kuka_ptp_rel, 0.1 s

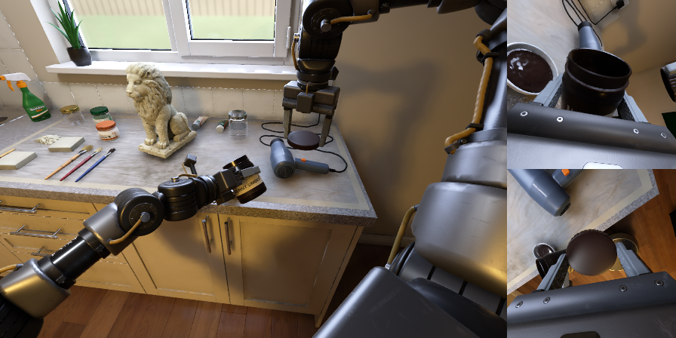R joints -16 137 22 109 -72 41 -161, 422 -455 217, 0 0 -100, -92 -39 0, 79. L joints 71 -11 -78 74 -24 -11 -65, 516 -341 93, 17 -95 -28, -65 -32 69, 81. Torso joints 677. Camera 119 -55 478, 63 -50 -59, -62 -78 0

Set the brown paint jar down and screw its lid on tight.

R: GRIP(69.3)
L: GRIP(71.4)
